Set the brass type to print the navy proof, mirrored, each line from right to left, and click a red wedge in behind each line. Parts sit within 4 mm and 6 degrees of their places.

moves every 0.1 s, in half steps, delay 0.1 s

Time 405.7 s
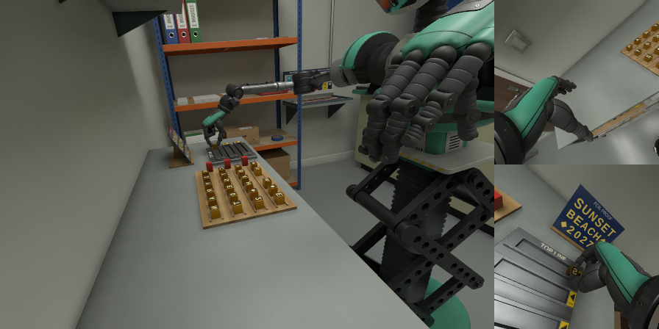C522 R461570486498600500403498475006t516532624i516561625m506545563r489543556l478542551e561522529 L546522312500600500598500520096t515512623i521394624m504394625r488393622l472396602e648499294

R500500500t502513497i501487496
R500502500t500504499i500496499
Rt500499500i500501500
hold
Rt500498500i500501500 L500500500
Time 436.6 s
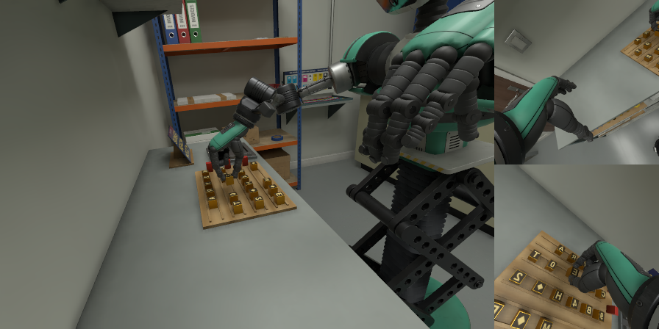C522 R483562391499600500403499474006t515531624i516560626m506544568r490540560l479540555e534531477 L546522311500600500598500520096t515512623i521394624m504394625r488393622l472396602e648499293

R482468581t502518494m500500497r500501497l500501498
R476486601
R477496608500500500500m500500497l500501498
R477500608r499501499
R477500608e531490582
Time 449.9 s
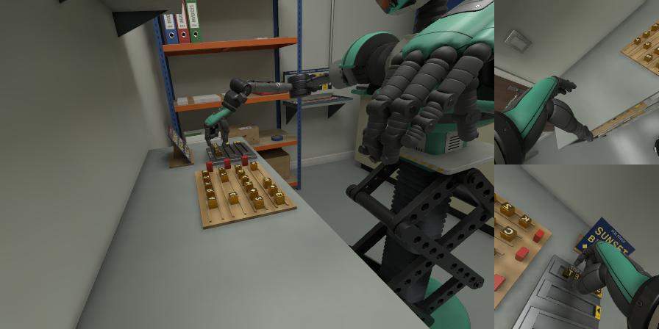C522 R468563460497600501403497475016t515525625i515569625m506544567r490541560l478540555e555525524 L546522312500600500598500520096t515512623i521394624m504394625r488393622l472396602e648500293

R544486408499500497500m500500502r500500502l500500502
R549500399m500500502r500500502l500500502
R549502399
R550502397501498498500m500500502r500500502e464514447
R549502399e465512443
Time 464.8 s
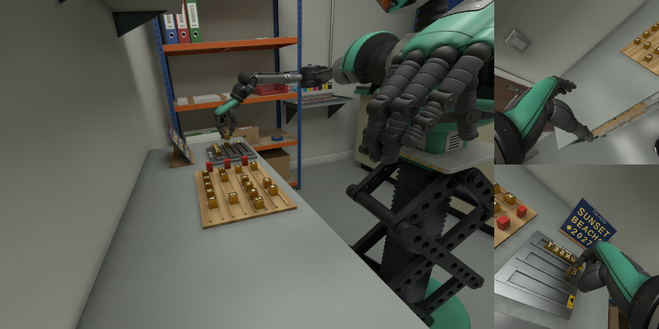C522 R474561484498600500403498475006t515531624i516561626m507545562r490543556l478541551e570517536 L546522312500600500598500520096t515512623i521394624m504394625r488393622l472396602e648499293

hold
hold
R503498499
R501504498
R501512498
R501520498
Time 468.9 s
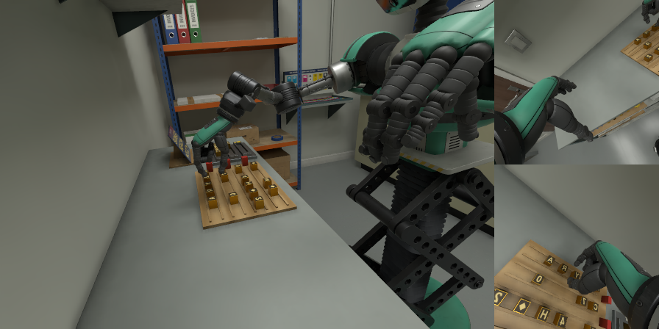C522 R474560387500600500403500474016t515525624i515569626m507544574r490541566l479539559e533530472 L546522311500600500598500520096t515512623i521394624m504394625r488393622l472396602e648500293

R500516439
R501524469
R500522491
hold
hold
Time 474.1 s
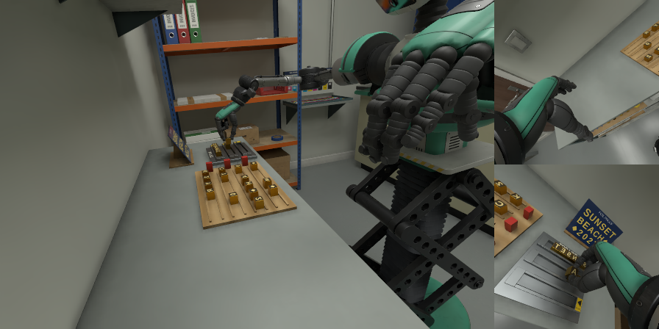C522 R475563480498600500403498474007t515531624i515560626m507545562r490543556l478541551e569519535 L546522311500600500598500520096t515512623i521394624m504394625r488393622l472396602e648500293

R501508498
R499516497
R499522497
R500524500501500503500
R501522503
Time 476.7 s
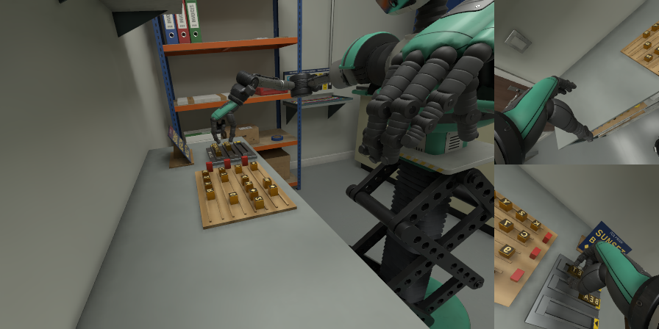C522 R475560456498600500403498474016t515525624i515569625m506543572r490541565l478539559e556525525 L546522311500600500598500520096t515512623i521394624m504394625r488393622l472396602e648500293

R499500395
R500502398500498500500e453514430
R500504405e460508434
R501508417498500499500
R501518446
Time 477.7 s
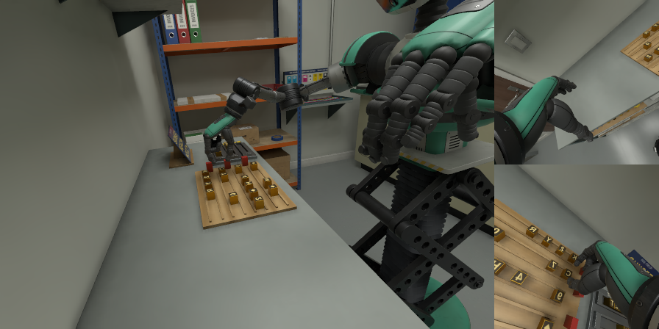C522 R475564422500600500403500474016t515525624i515569625m506543574r490541565l478539559e541533501 L546522312500600500598500520096t515512623i521394624m504394625r488393622l472396602e648499293

R499514502
R499530502
R499540502
R500534500
R500520500
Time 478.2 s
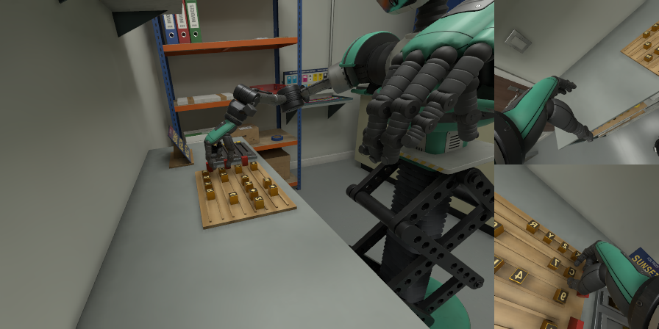C522 R474570422500600500403500474016t515525624i515569625m506543574r490541565l478539559e542535501 L546522312500600500598500520096t515512623i521394624m504394625r488393622l472396602e648499293

hold
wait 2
Rt500505500i500495500
hold
Rt500505500i500495500
Rt500504500i501495500
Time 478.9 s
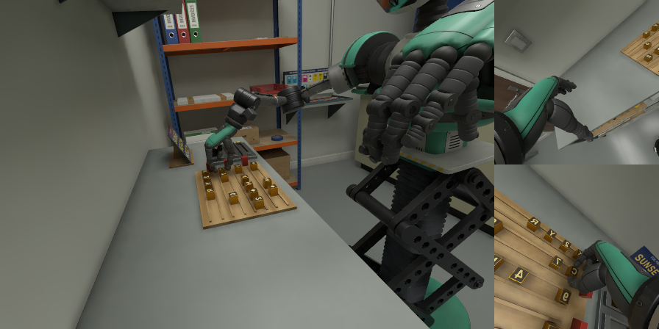C522 R474572422500600500403500474011t515528624i515565625m506543574r490541565l478539559e542536501 L546522311500600500598500520096t515512623i521394624m504394625r488393622l472396602e648499293

Rt500504500i501495500
Rt500502499i500497499
Rt501508497i501492497m500500498r500500499l501500499
Rt501515495i502486495m500500497r500500497l501500497
R500488500t501517495i502484495m500500497
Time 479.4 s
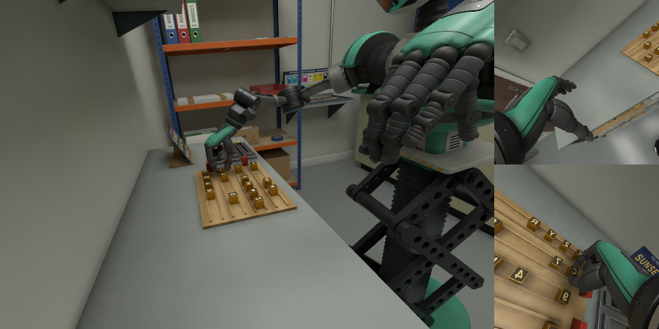C522 R474572422500600500403500474007t515530624i516562625m506543574r490541565l479539559e543536501 L546522311500600500598500520096t515512623i521394624m504394625r488393622l472396602e648499293

R500466500m500500497r500500497l501500497
R501444503t502516495m500500497r500500497
R502432510i503484494m500500497l500500498
R501438532m500500497r500500497l500500498
R503454563e515474549
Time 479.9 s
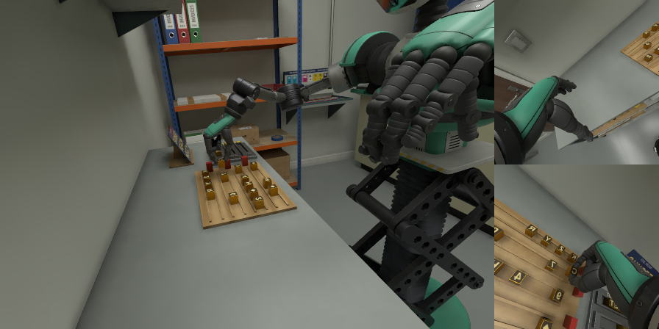C522 R475563423500600500403500474006t515532624i515561625m507544569r491541561l479540555e541533502 L546522311500600500598500520096t515512623i521394624m504394625r488393622l472396602e648499293

R503474588502500501500m500500497r499501497l500501498e532476569
R504490604
R505498607499500502500m500500497l500501498
R507502608
R507500608m500501498r500501499l500501499
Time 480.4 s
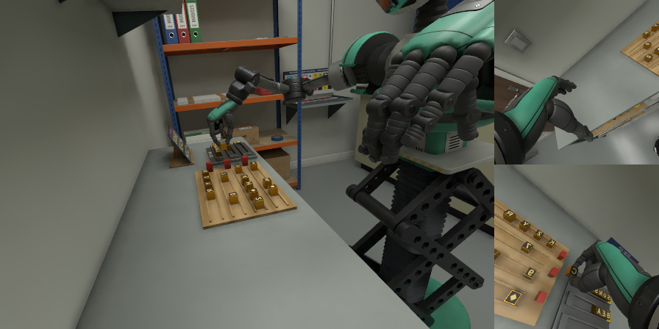C522 R475557444499600500403499474006t515532624i516561625m507544565r490541557l479541552e550527517 L546522312500600500598500520096t515512623i521394624m504394625r488393622l472396602e648500293

R505500607502500501500
R504506599
R503514588
R505524564
R502532535
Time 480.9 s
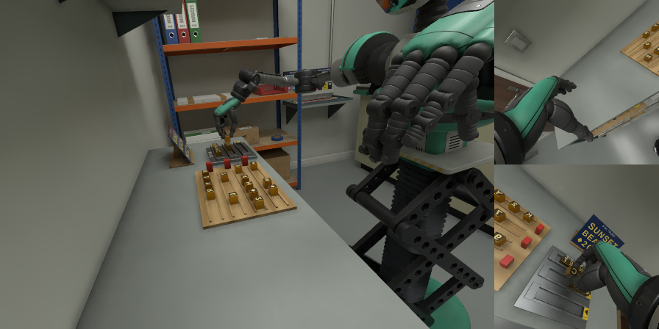C522 R476558470498600500403498474006t515532624i516561625m507545563r490542556l478542551e565521532 L546522312500600500598500520096t515512623i521394624m504394625r488393622l472396602e648500293

R501530512
hold
hold
hold
hold
hold
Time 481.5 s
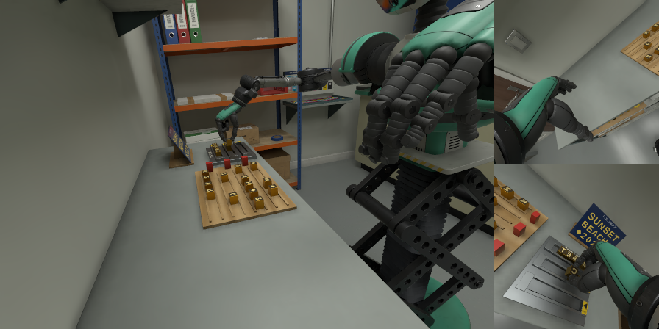C522 R477563475498600501403498474006t515532624i516561625m507545563r490542556l478542551e568520534 L546522312500600500598500520096t515512623i521394624m504394625r488393622l472396602e648500293

R500508500
R500518500
R502524501
R502522501
R501522503499500502500
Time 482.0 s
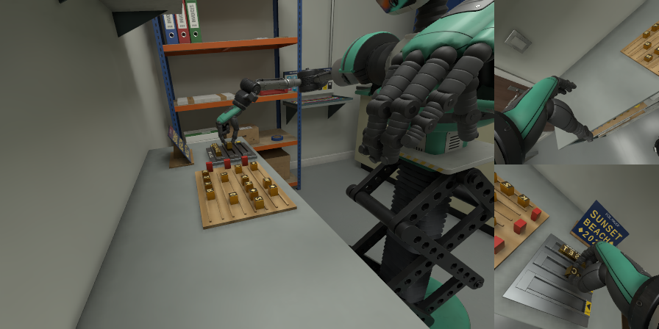C522 R477567475498600501403498474006t515532624i516561625m507545563r490542556l478542551e568521534 L546522312500600500598500520096t515512623i521394624m504394625r488393622l472396602e648500293

R500520504
R500512504
hold
R500500500
hold
Rt502512496i502488496r500501499
R500500500t500504499i500496499r500501500
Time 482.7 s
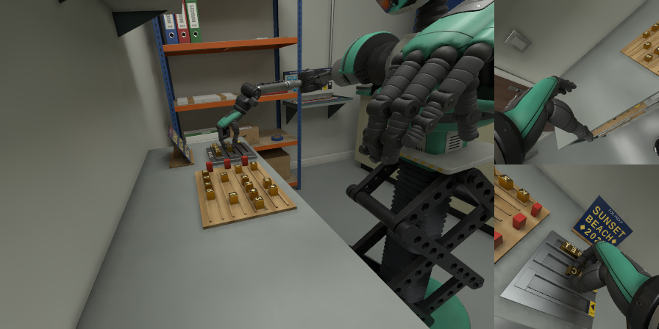C522 R477570475497600500403497474006t516531624i516561625m507545563r490542556l478542551e569521534 L546522311500600500598500520096t515512623i521394624m504394625r488393622l472396602e648500293

Rt500499500i500501500r500499500
Rt500499500i500501500r500499500
Rt500498500i500501500
Rt500498500i500502500
R500496500t500496500i500504500
R500476500t500497500m500500501r500500501l500500501
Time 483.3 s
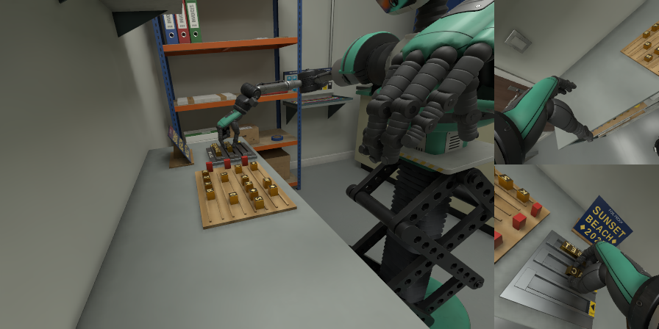C522 R476570475497600500403497474011t516528624i516564626m507545563r490542556l478542551e568521534 L546522312500600500598500520096t515512623i521394624m504394625r488393622l472396602e648500293

R502456496m500499505r500499502l501498503
R505446478i499502500m500498507r500499506l501498505
R511450454m500499507r500499504l500499504e479496489
R518468423m499500506r500500503
R522486403501500498500m499501503r500500502l500500502
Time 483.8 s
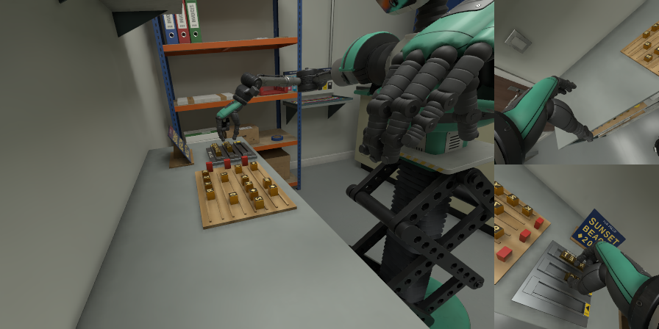C522 R478560469497600500403497474015t515526624i515568626m507543571r490540561l478540556e566520533 L546522312500600500598500520096t515512623i521394624m504394625r488393622l472396602e648500293

R525498393m500500502r500500502
R525500393m500500502r500500502l500500502
R526500394r500500502
R526500394498500499500r500500502l501500501
R526500391r500500502
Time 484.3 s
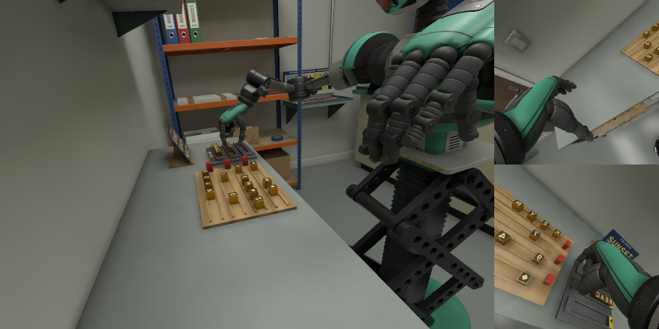C522 R484559442498600500403498474015t515526624i515569626m506543574r490540564l478540558e554528522 L546522312500600500598500520096t515512623i521394624m504394625r488393622l472396602e648500293

R525502393501500498500l501500501e449518426
R525502393501500498500l500499501
R525500393
R526502394
R526502396
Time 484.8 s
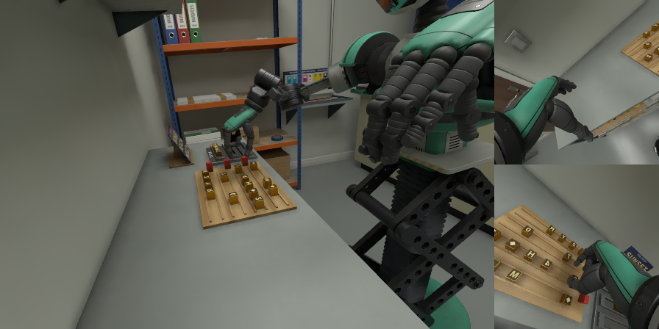C522 R491560415499600500403499474015t515526624i515569626m506543574r490540566l479539560e542533502 L546522311500600500598500520096t515512623i521394624m504394625r488393622l472396602e648500293

R523502401
R521506414e480502426
R515518442e490502454
R508524472
R502518492498500499500
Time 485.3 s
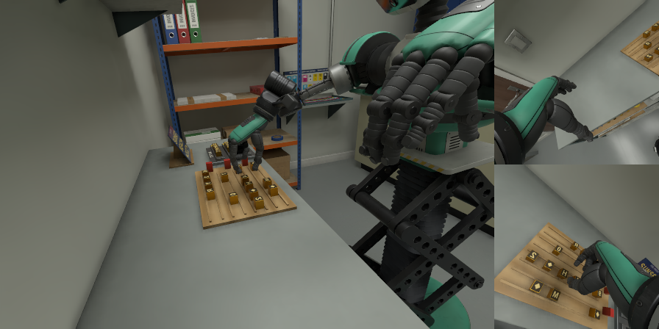C522 R496563394499600501403500474015t516526624i515569626m506543574r490540566l478539560e536535483 L546522311500600500598500520096t515512623i521394624m504394625r488393622l472396602e648500293

hold
R500500500
hold
R500502500
R500514500500498500500
R500530500
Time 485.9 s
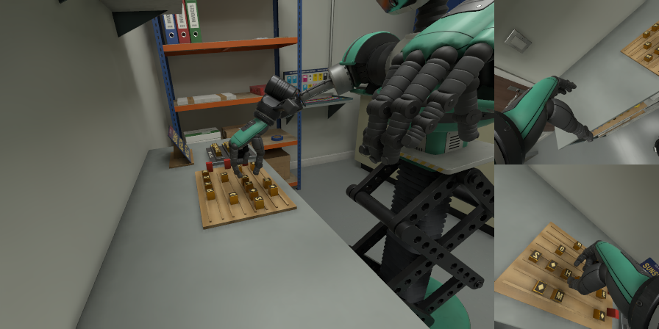C522 R496565394500600500403500474015t516526624i515569626m506543574r490540566l479539560e536536482 L546522311500600500598500520096t515512623i521394624m504394625r488393622l472396602e648500293

R500536500
R500534500
R500520500
hold
hold
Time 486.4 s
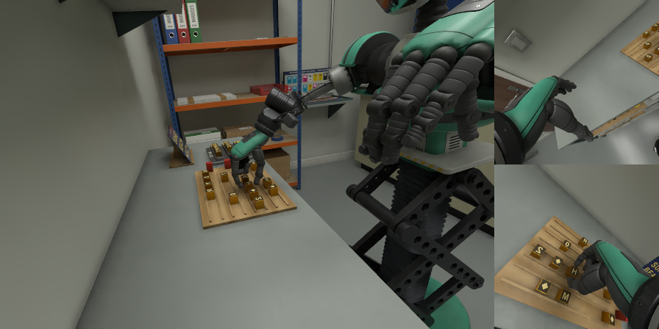C522 R496572394500600500404500473015t516526624i515569626m506543574r490540566l479539560e538539483 L546522311500600500598500520096t515512623i521394624m504394625r488393622l472396602e648500293

hold
Rt499504500i500494500
hold
Ri500494500
Rt500504500i500494500
Ri501493499
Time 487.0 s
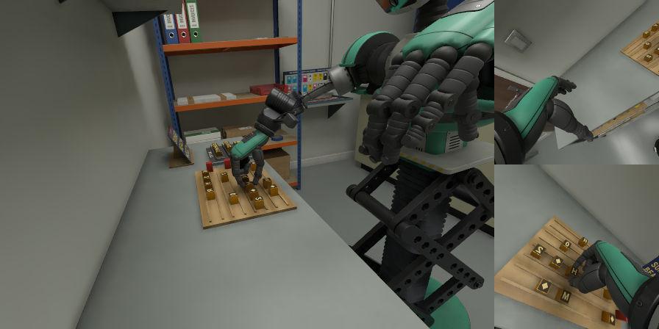C522 R496572394500600500404500473009t515529624i515563626m506543574r490540566l479539560e538539483 L546522311500600500598500520096t515512623i521394624m504394625r488393622l472396602e648500293

Rt501501500i501496499
Rt501508498i502491497m500500498r500500498l500501498
Rt501515495i502485494m500500497r500500497l501500497
R500488500t501517494i502484494m500500497l501501497
R500464500t502518494i503483494m500500497r500500497l501501497
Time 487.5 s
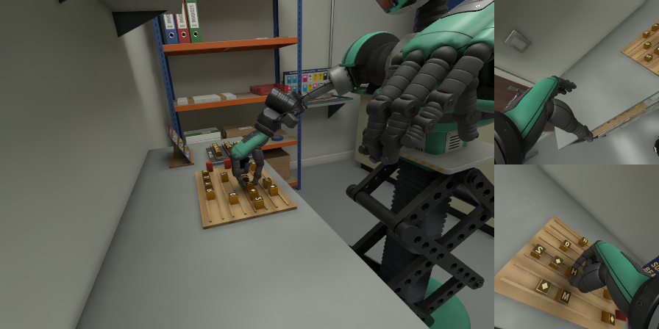C522 R496572394500600500404500473006t515530624i516560625m506543572r490540564l479539557e538539483 L546522311500600500598500520096t515512623i521394624m504394625r488393622l472396602e648500293

R500442504m500500497r500500497
R498430512t502517495m500500497r500500497l500500498
R492438537m500500497r500500497l500500498
R483456566e503476554
R478478593m500500497r500501497l500501498
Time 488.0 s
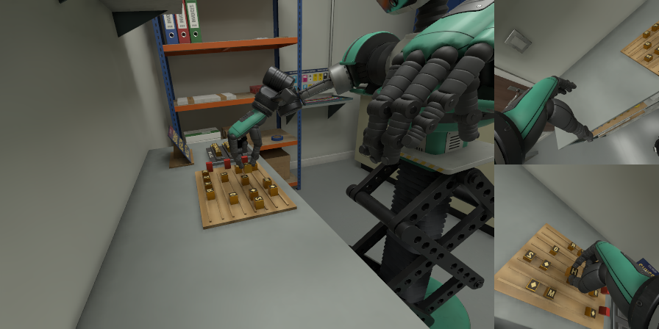C522 R495558398500600500404500473006t515531624i517560626m506544568r490540559l479540554e536535484 L546522311500600500598500520096t515512623i521394624m504394625r488393622l472396602e648500293

R476490605
R476498610500500500500m500500497l500501498
R475500607r499501499
R475502607501502503500
R475500607t503517495m500501499r499501499e547476582
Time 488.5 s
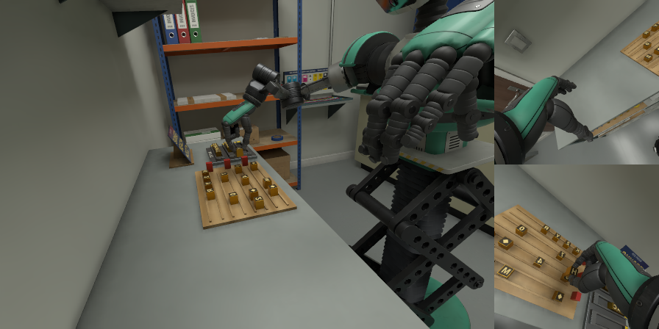C522 R489557425499600500404499473006t515531624i517560626m506544564r490542557l478541551e543532506 L546522312500600500598500520096t515512623i521394624m504394625r488393622l472396602e648500293

R476500610
R476498610
R477500608
R475500607
R476504601
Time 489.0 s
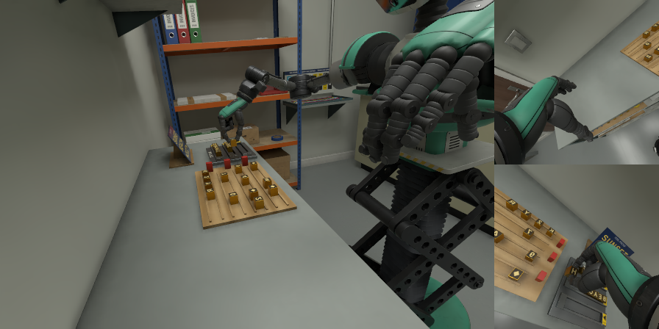C522 R482557452498600500403498474007t515531624i517560626m506545563r490542556l478542551e556526524 L546522312500600500598500520096t515512623i521394624m504394625r488393622l472396602e648500293

R479514591
R485524567
R492532537
R498528512
R499516502
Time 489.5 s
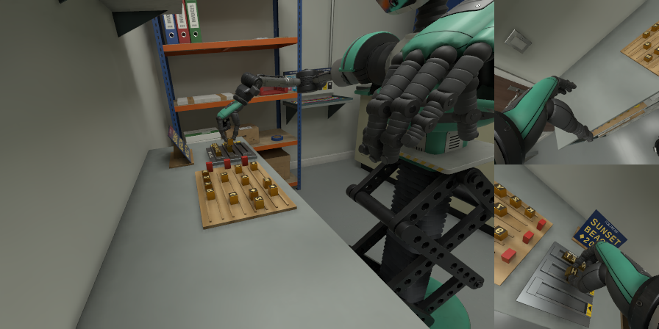C522 R478562469498600500403498474007t515531624i517560626m506545563r490542556l478542551e566521533 L546522312500600500598500520096t515512623i521394624m504394625r488393622l472396602e648500293

hold
hold
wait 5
R500506500
R500516500499502502500
R499524502
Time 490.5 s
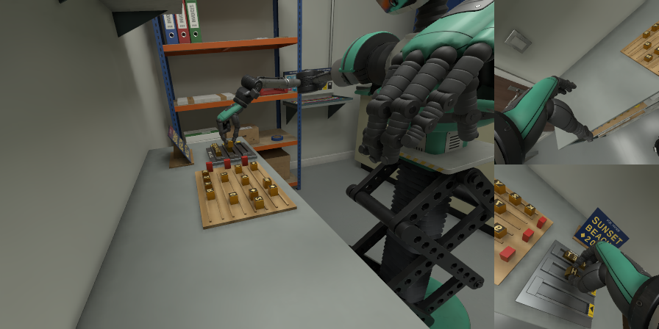C522 R478563470498600500403498474007t515531624i517560626m506545563r490542556l478542551e566522533 L546522312500600500598500520096t515512623i521394624m504394625r488393622l472396602e648500293

R499524502
R498522504
R498518504
R500512504
hold
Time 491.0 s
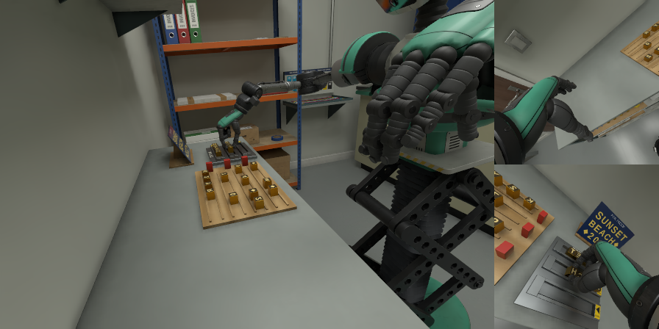C522 R478569470497600500403497475007t516531624i517560626m506545563r490542556l478542551e567523533 L546522312500600500598500520096t515512623i521394624m504394625r488393622l472396602e648500293

hold
hold
R500500500t502509498i501491498
Rt501500500i500499500
Rt500499500i500501500
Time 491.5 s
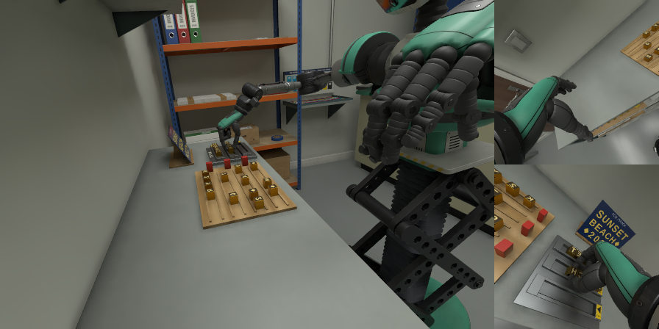C522 R478570470497600500403497475007t516531624i517561626m506545563r490542556l478542551e567523533 L546522311500600500598500520096t515512623i521394624m504394625r488393622l472396602e648500293

Rt500498500i500501500
Ri500502500
R500496500t500498500i500502500
R501478498t499495500i499506499m500500502r500500503l500500502
R502458496t499496500m500499507r500499504l500499503
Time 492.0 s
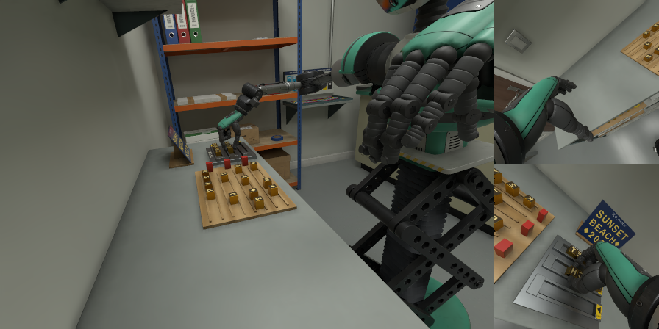C522 R478570470497600500403497475011t516528624i517563626m506545563r490542556l478542551e567523533 L546522312500600500598500520096t515512623i521394624m504394625r488393622l472396602e648500293

R509448482t500499500m500498508r501497505l501497504
R519452465501500498500t500501500i499501500m500499507r500499505l501498505
R533468438m500500502r500500504l500500503e478502486
R543484419m500500502r500501503l500500503
R549496408501498498500m500500502r500500502
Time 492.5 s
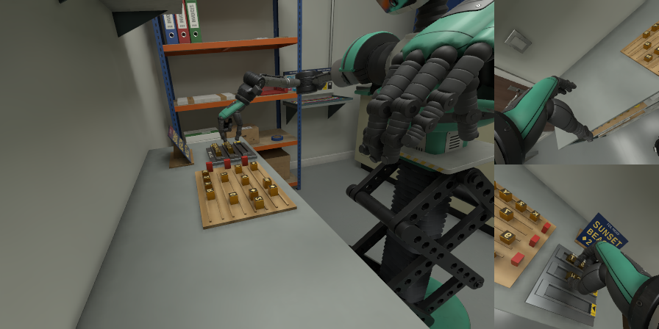C522 R481560463498600500403498475015t515525624i515569625m506543572r490540563l478539557e564522531 L546522312500600500598500520096t515512623i521394624m504394625r488393622l472396602e648500293

R549502406499498497500r500500502
R549502406m500501501l501500501
R549502408
R545504415501500498500
R538510427e465520455
